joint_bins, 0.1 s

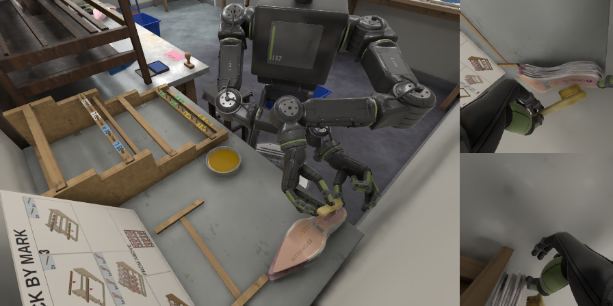R joints 59 -8 -90 78 -20 -46 8, 522 253 853, 96 6 -27, -4 99 10, 40, tips 14 19 124, 23 74 125, 6 75 125, -10 40 66, -21 39 60. L joints 83 18 -86 89 -153 100 151, 606 159 944, 47 87 -15, -57 43 70, 4, tips 13 -38 123, 21 -55 127, 4 -59 126, -12 -59 121, -28 -65 110. Torso joints 334. Base. Camera 901 40 1387, -63 -21 -75, -31 95 -1

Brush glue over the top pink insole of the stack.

128 128 128 128 128 128 128 108 128 128 128 128 128 128 128 128 128 128 128 128 128 128 128 128 128 128 128 128 128 128 0 128 128 128 128 128 128 128 128 128 128 128 128 128 128 128 128 128 128 128
